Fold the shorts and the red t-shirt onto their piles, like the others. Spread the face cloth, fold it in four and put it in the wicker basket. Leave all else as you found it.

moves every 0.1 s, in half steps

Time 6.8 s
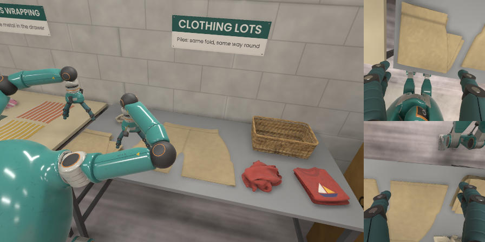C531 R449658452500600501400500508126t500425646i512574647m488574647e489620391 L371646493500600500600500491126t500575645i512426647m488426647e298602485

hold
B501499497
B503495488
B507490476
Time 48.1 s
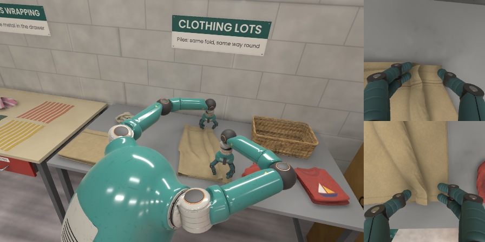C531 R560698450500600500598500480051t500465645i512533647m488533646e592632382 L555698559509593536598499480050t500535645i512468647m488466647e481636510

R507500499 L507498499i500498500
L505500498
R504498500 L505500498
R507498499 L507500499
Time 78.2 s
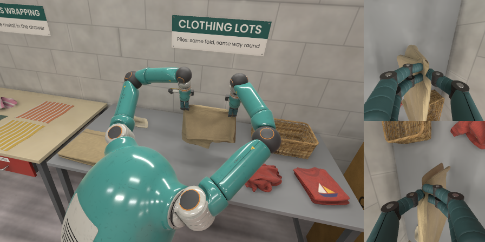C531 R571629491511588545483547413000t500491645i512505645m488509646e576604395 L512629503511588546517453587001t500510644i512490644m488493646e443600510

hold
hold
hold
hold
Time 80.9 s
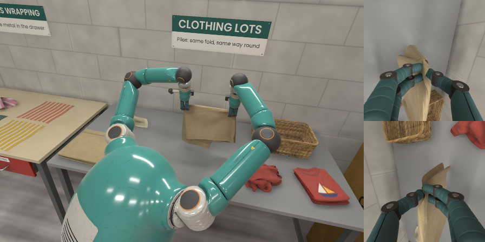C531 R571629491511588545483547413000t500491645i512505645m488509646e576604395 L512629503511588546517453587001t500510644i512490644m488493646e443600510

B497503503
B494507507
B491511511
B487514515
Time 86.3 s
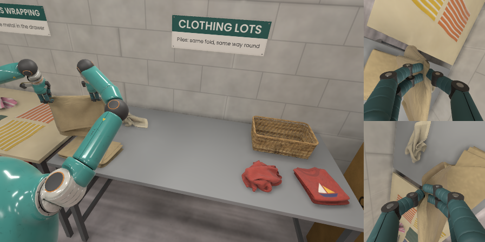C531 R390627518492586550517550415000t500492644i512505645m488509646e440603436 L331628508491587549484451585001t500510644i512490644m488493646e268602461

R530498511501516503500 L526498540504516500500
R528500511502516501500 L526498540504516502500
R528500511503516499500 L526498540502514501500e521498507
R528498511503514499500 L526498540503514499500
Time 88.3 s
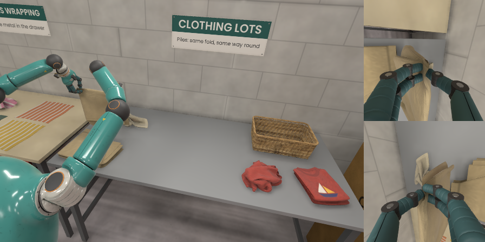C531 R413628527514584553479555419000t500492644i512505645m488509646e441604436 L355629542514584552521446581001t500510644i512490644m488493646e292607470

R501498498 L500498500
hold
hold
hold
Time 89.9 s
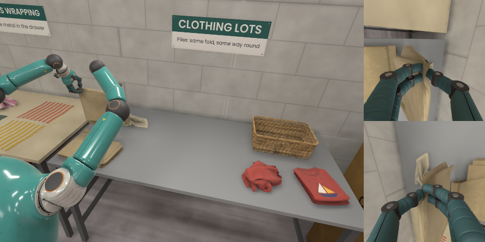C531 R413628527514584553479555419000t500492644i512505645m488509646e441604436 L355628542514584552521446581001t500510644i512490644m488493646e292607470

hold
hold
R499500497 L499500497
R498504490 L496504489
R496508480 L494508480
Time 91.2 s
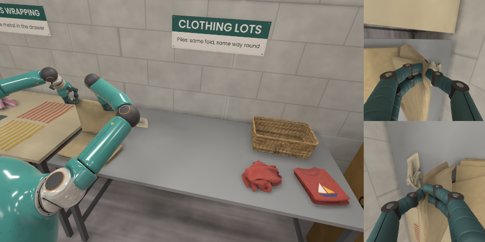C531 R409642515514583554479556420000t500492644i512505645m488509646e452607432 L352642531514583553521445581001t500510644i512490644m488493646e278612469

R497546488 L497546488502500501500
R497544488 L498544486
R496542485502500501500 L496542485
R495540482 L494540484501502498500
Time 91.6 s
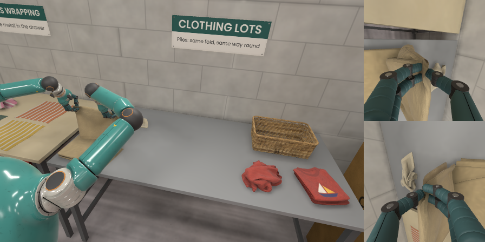C531 R408652513514583554479556420000t500492644i512505645m488509646e455610431 L351652528514583554521444580001t500510644i512490644m488493646e274615469

R495536478 L495538478503502499500
R494536475501500498500 L492536474
R493534473503500499500 L493532473
R492532470 L494532471503500499500
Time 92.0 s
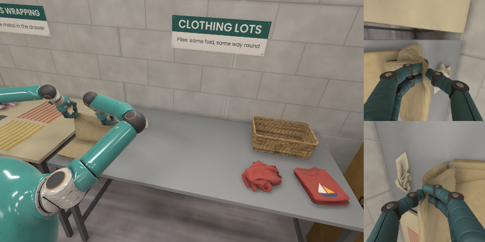C531 R407660507514582555479557421000t500492644i512505645m488509646e458613430 L350660522515582555521443579001t500510644i512490644m488493646e270618469

R493532468503500499500 L493532468
R492530465 L491532467
R491530463e510502493 L490530465500500500500
R491530463502500501500e507502494 L491530463503500499500
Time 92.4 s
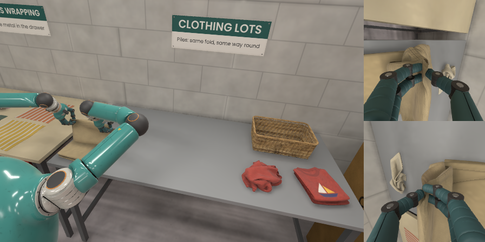C531 R405667500515581557479559422000t500492644i512505645m488509646e460614429 L348666515515581556521442578001t500510644i512490644m488493646e266620468

R490528465e506504496 L490530465
R492530465501500498500 L490530465
R492528465503500499500 L490528465502500501500e489502495
R490530465 L490530465503500499500e489504495
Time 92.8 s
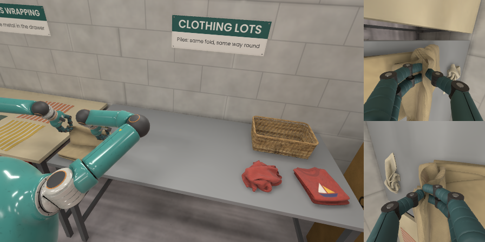C531 R403673492515580558480560423000t500492644i512505645m488509646e462616428 L346673507515580558520440577001t500510644i512490644m488493646e262622467

R490528465503500499500 L492528465503500499500e488508497
R490526465 L492528465503500499500e492510498
R492528465503500499500 L490528465503500499500e492512498
R492526465 L490526465503500499500e492512498
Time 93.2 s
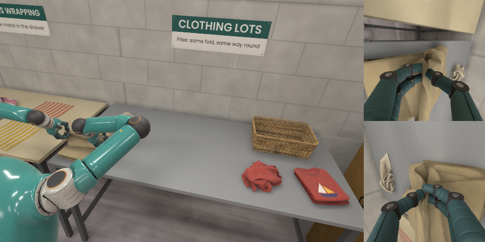C531 R401679485516578560480562424000t500492644i512505645m488509646e462618429 L344679500516578560520438576001t500510644i512490644m488493646e260624466

R491528463503500499500 L491528463502500501500e497510501
R491526463 L491526463502500501500
R491526463503500499500 L491524463503500499500
R491526463 L490526465503500499500
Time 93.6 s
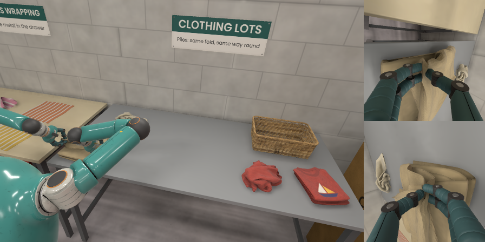C531 R399685477516577562481564425000t500492645i512505645m488509646e461621431 L342685491516577561519436575001t500510644i512490644m488493645e259626466

R490522469 L492522470
R492518474 L496520474
R496512480 L506514478502504501500e502562510
R499508488e496500505 L507508485e496618509
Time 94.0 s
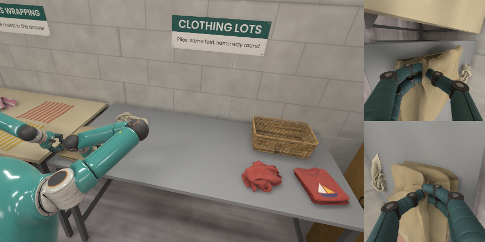C531 R398689471516577562481564426000t500492645i512505645m488509646e460624433 L341689485517576562520435573001t500510644i512490644m488493645e259633468

R497506492e495498502 L492508494500498500500e488630497
R497502497502500501500e497498503 L487504500498496499500e491580491
hold
hold
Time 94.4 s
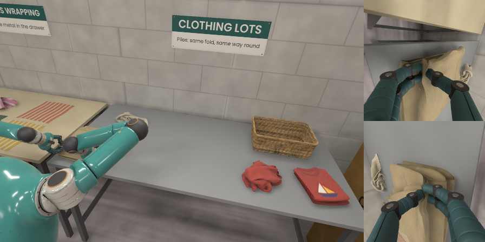C531 R397690470516576562481565426000t500492645i512505645m488509646e459623433 L340690485517577562519436574001t500510644i512490644m488493645e258651467

hold
hold
B499499500
B493496500
B486492500
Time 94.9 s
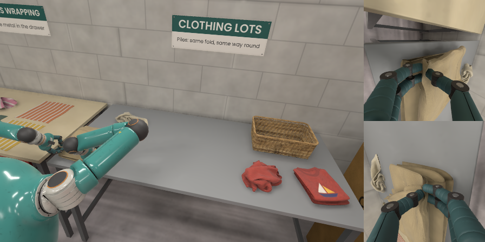C531 R398690468516577562481564426000t500492645i512505645m488509646e459623432 L340690483517577562519436574001t500510644i512490644m488493645e258651466

B485492500
hold
hold
hold
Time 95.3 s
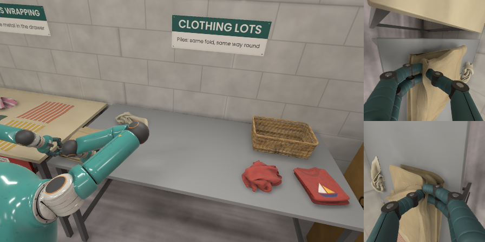C531 R399690464516576562481564426000t500492644i512505645m488509646e461623427 L341690479517577562519436574001t500510644i512490644m488493645e259651461

hold
hold
hold
hold
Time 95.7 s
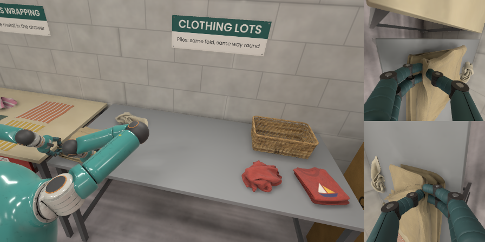C531 R399690464516576562481564426000t500492644i512505645m488509646e460623428 L341690479517577562519436574001t500510644i512490644m488493645e259651462

R500502500 L499502502
R500506500 L500504500
R500508500 L500508500
R500506500 L502508501
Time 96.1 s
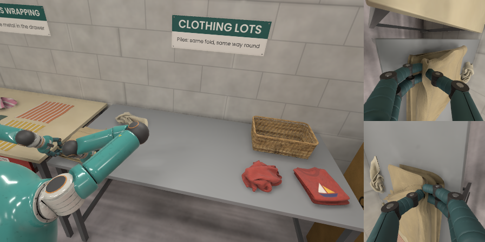C531 R399691464516576562480564426000t500492644i512505645m488509646e460624428 L341691480517577562519436574001t500510644i512490644m488493645e259651462

R500504500 L501506503
hold
L500502500
hold
Ri500483491m500482491 Li500514494
Rt500513492i500492495m500491495 Lt500488493i500507497m500509495
Rt500495499i500509500m500507499 Lt500505500i500493501m500492500
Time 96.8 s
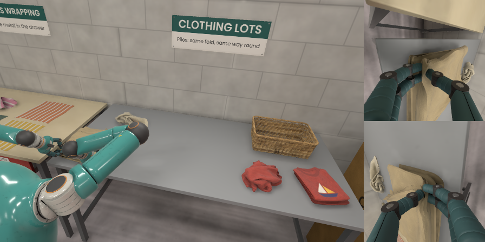C531 R399691464516576562481564426000t500491644i512505645m488509646e460624428 L341691480517577562519436574002t500510644i512490645m488492646e259652462

Rt500481501i500521501m500518501 Lt500518502i500484502m500481501
Rt500478502i500524502m500519501 Lt500520502i500482502m500479501
R500498500t500481501m500517501 Lt500519502m500482501
Rt500492500i500509500m500507500 Lt500508500i500493500m500492500
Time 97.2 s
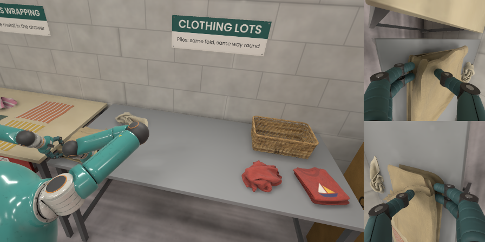C531 R399691464516576562480564426040t500471645i512527647m488528646e460624428 L341691480517577562519436574040t500529646i512473647m488472647e259652462

Rt500499500i500502500m500502500 Lt500502500i500498500m500498500
L500498500t500499500m500501500
hold
Rm500499500 Lt500499500
R500498500 L500498500
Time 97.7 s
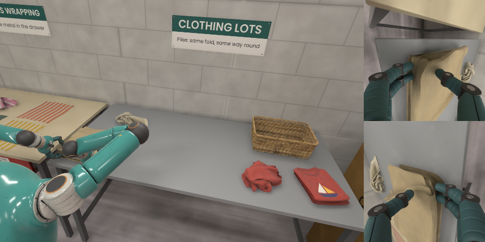C531 R399691464516576562480564426040t500471645i512528646m488528646e460624428 L341691480517577562519436574041t500530645i512472646m488472646e259652462

hold
R500498500 L500498500
R500498500 L500498500
hold
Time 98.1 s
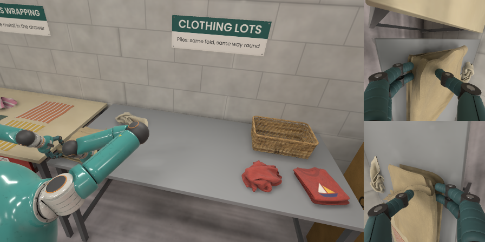C531 R399691464516576562480564426040t500471645i512528646m488528646e460624428 L341691480517577562519436574040t500529645i512472646m488472646e259652462

R500498500 L500498500
hold
R500498500 L500498500
L500498500
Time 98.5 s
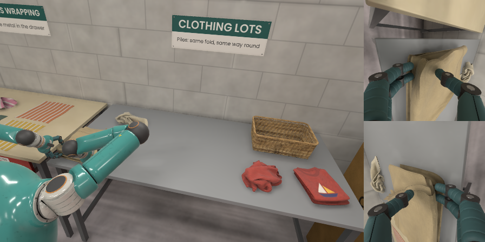C531 R399690464516576562480564426040t500471645i512528646m488528646e461624428 L341690480517577562519436574040t500529645i512472646m488472646e259651462

hold
hold
B499500500
B490500500
B476500500
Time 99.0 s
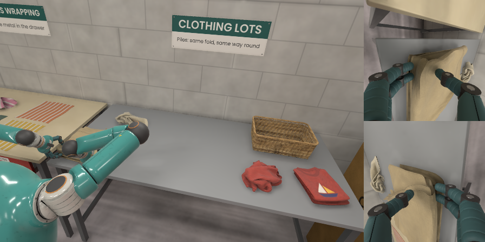C531 R398691464516577562480564426040t500471645i512528646m488528646e460624426 L341691479517577562519436574040t500529645i512472646m488472646e259651460

R498496495 L498496495 B465500500
B464500500
B474500501
hold
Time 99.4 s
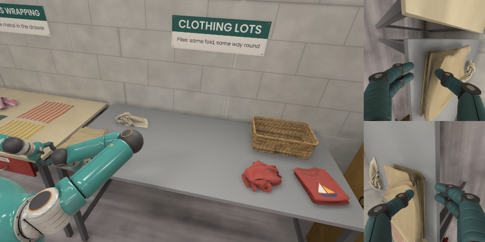C531 R395689448516576563481565426040t500471645i512528646m488528646e457624413 L338689464517576562519435574040t500529645i512472646m488472646e256651446

hold
hold
hold
hold
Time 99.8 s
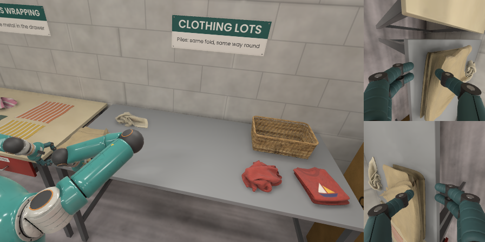C531 R395690450516576562481564426040t500471645i512528646m488528646e457624413 L338690465517577562519436574040t500529645i512472646m488472646e256651447

hold
hold
hold
hold
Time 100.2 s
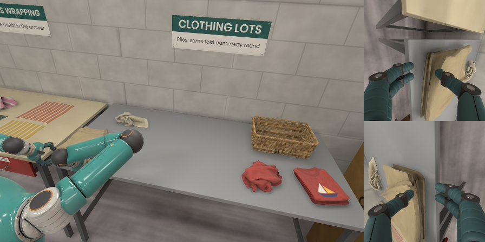C531 R395690450516576562481564426040t500471645i512528646m488528646e457624413 L338690465517577562519436574040t500529645i512472646m488472646e256651447

R503488499496496498500t500493500i500507500m500507500 L502490501497500501500t500499500
R506476501491490496500t500485500i500515500m500515500 L505480502492498503500t500494498i500504499m500504499
R512462503485484493500t500482500i500518500m500518500 L507466503488498503500t500497500i500503500m500503500
R514452502480480491500 L510458502483498503500t500495499i500504499m500504499
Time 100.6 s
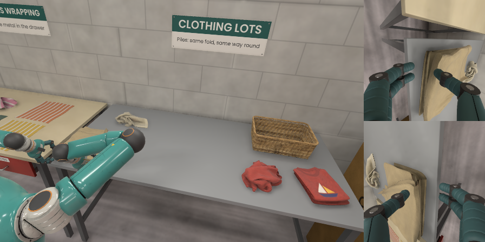C531 R396685450514580558488560421062t500459646i512539647m488539647e460619409 L339686465515580558519440578035t500526645i512474646m488474646e258648448

R513448501479478493500i500507500 L513456501482498505500t500501501i500501501m500501501
R512452503479478493500 L513460501482498505500t500496500i500503500m500503500
R514460504480478491500e512470473 L514464502482498505500t500502501i500500501m500499501
R514468504480476491500 L515472500482498505500e526464510
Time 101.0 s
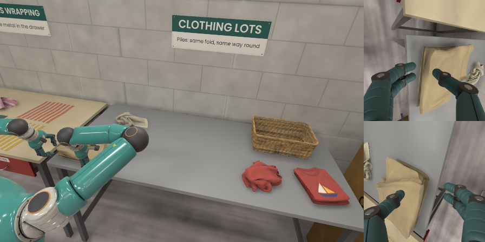C531 R399675450511587547505547412076t500453645i512546647m488546646e464612402 L341677465511588547520452585030t500524645i512476646m488476646e263643451

R513478501484474493500 L516480499486498502500e519464506
R513486501487472494500 L518488499490498502500t500501500i500499500e519474506
R512492503490472493500 L519492498490498502500e521484507
R513492506492470494500 L519490498493498501500e522480506
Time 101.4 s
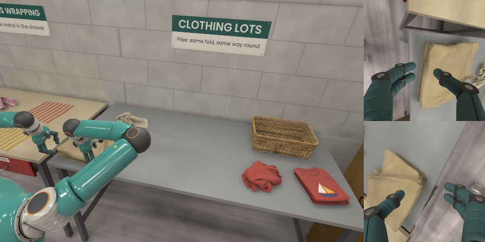C531 R402671450506592539526537411076t500453645i512546647m488546646e466611398 L345674464509592538520461590034t500526646i512475647m488475647e268637452

R512492508494470495500 L520492496493500501500e520478505
R513494506494470495500 L522494495493500501500e522482506
R512494508494470495500 L523494493493498501500e528486506
R513494510494470495500 L524492491493498501500e530492507
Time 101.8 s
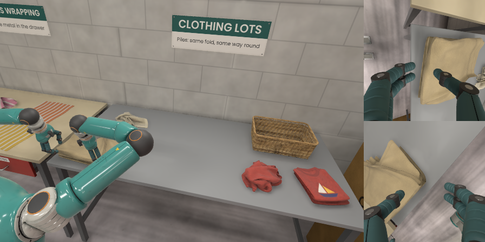C531 R404670451501594535547531417076t500453645i512546647m488546646e469612396 L350672463507594533519466592034t500526645i512475647m488475647e273633453

R512492512494470495500 L525494489493498501500e530494507
R512494512494468495500 L527494490493498501500e531486505
R512494512494468495500 L527494490493498501500e525476503
R514496513494470495500 L528494486493498501500e530478503
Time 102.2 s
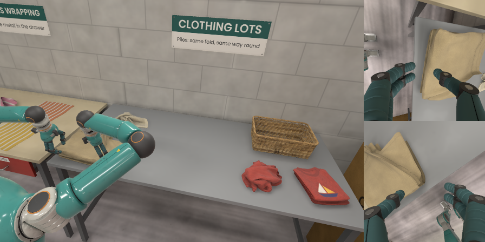C531 R407669454497595530567524430076t500453645i512546647m488546646e470612395 L355671461506596528518471594034t500526645i512475647m488475647e279630454

R513494515494470495500 L529494485493498501500
R512496517492470494500 L531496485491498500500
R511496518492470494500 L532496484491498500500
R511496518494470495500 L532496482493500501500
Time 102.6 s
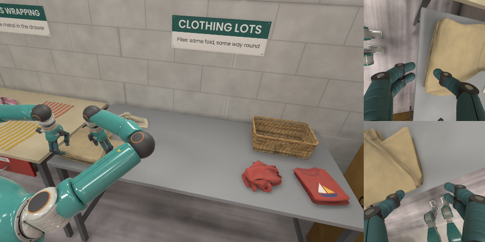C531 R409667457495597524582518446076t500453645i512546647m488546646e470614396 L362670457505597522517478596034t500526645i512475647m488475647e287628455

R511496518494470495500 L534496483493500501500e537484501
R511498520494470495500e497502507 L535496481493498501500e535472496
R510498522494470495500 L536496479493498501500e535478496
R512498523494470495500 L537498477493498501500
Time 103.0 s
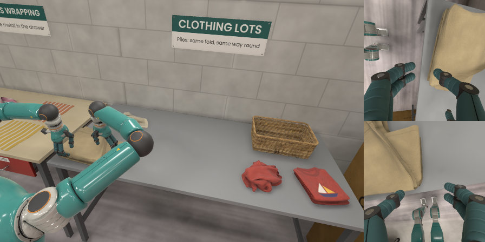C531 R412667462494598518593512465076t500453645i512546647m488546646e468614399 L370669453503599517516483597034t500526645i512475647m488475647e295624455

R512496523494470495500 L539498478493498501500
R511496525494468495500 L539496476493498501500
R511498525494468495500 L539498476493498501500
R511498525494470495500 L542498475493498501500
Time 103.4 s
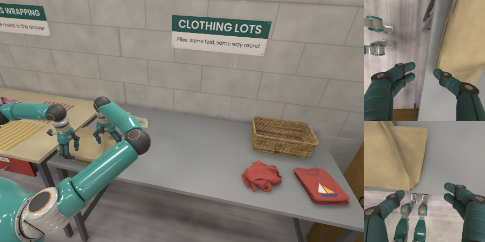C531 R414666467494599511599507488076t500453645i512546647m488546646e465616403 L379669447502599511515489598034t500526645i512475647m488475647e305623454

R512500527494470493500 L543498473491498500500
R512500527494470493500 L544500472491498500500
R511500529494470495500 L544500472493500501500
R509500528494470495500 L544498472493500501500
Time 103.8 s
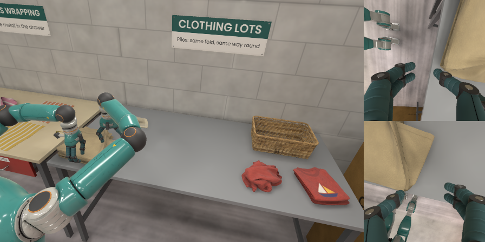C531 R417666473497600505599503510076t500453645i512546647m488546646e460617408 L388668441501600505514495599034t500526645i512475647m488475647e316623452

R508500526494474495500 L542498475494498499500
R507500523495478496500 L537500477496498500500
R505500518497484497500 L526500481496498500500
R506500511497488497500 L519500487
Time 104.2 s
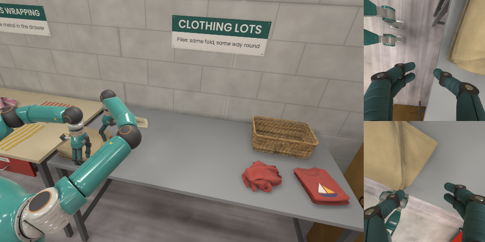C531 R419666477499600500596501527076t500453645i512546647m488546646e455618413 L396668436500600501513499599034t500526645i512475647m488475647e324623450

L510500493
hold
hold
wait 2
B501499500
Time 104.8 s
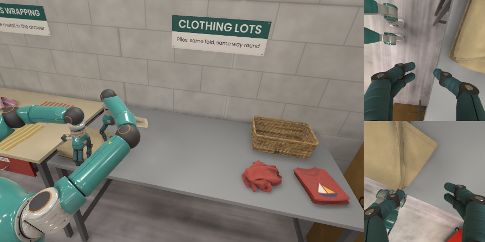C531 R419666478500600500595500530076t500453645i512546647m488546646e454618413 L397668435500600500513500599034t500526645i512475647m488475647e325623449

B501497500
B501495500
B502493499
B503491499
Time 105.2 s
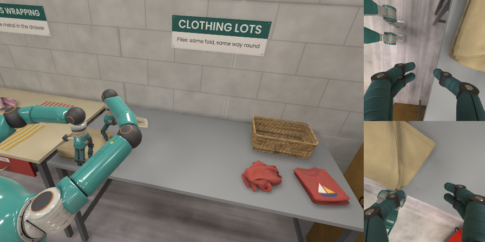C531 R421666478500600500596500530076t500453645i512546647m488546646e456618413 L399668435500600500513500599034t500526645i512475647m488475647e327623449

B503489499
B504487499
B505486499
B505484499
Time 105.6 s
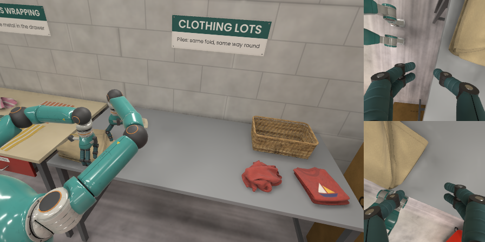C531 R427666478500600500596500529076t500453645i512546647m488546646e462618414 L405668435500600500513499599034t500526645i512475647m488475647e333623450

R499500502 B505482499
B506480498
B506478498
B507476498
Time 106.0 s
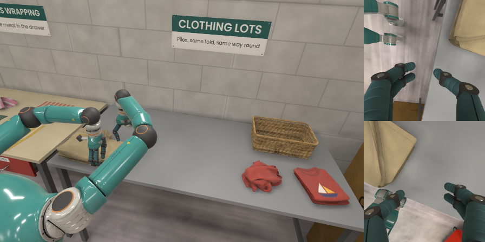C531 R437666479500600500596500529076t500453645i512546647m488546646e472618414 L415668436500600500514500599034t500526645i512475647m488475647e343623450

B508475498
B508474498
B508472498
B509470498
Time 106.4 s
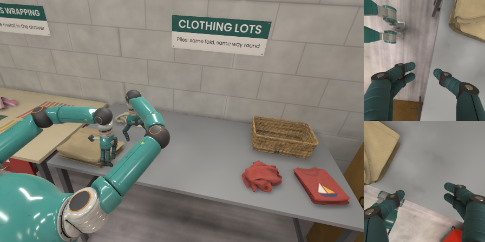C531 R450666479500600500596500528076t500453645i512546647m488546646e484618414 L427668436500600500514500599034t500526645i512475647m488475647e355623451

B509469498
B509468497
B510467497
B511466497
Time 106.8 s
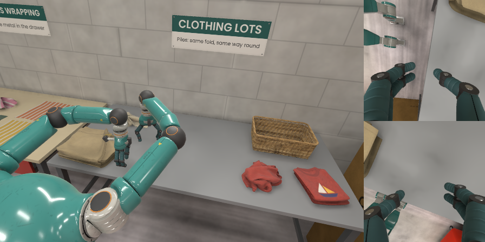C531 R465666479500600500596500527076t500453645i512546647m488546646e499618414 L443668436500600500515499599034t500526645i512475647m488475647e371623452

B511465498
B511464497
B511463497
B511462497
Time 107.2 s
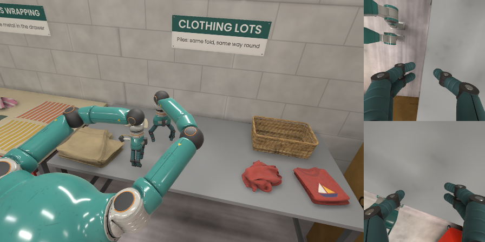C531 R483666479500600500596500527076t500453645i512546647m488546646e517618414 L460668437500600500516500599034t500526645i512475647m488475647e388623453

B511461497
B511461497
B512461497
R500500500 B512460497
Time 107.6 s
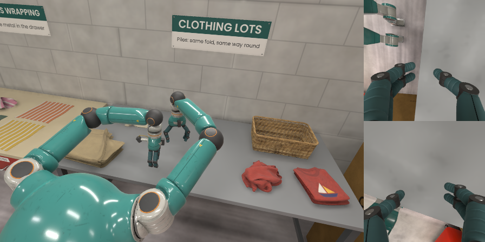C531 R503666479500600500597500526076t500453645i512546647m488546646e535618413 L479668437500600500517499599034t500526645i512475647m488475647e407623454

B512460497
B512460497
B512460497
B512460497
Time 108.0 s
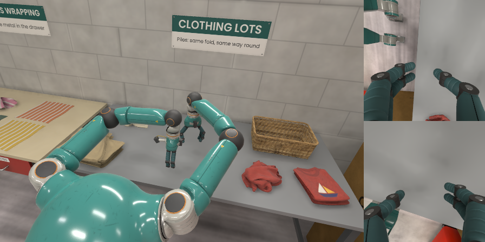C531 R522666479500600500597500525076t500453645i512546647m488546646e554618413 L498668437500600500518500598034t500526645i512475647m488475647e427623455

B512460497
B512460497
B511460497
B511461497
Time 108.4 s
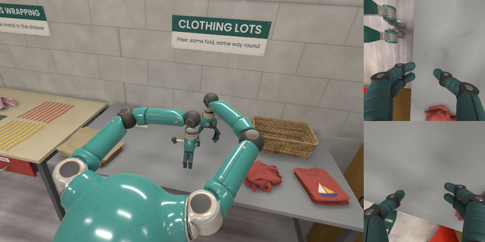C531 R542666479500600500597500524076t500453645i512546647m488546646e573618412 L518668437500600500519500598034t500526645i512475647m488475647e446623455

B511462497
B512462497
B511463497
B511464497
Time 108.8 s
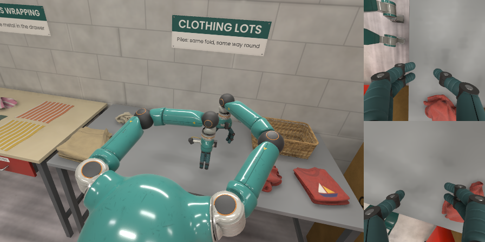C531 R561666478500600500597500523076t500453645i512546647m488546646e591618411 L536668436500600500520500598034t500526645i512475647m488475647e465623455

B511464497
B510465497
B510467497
B509468498
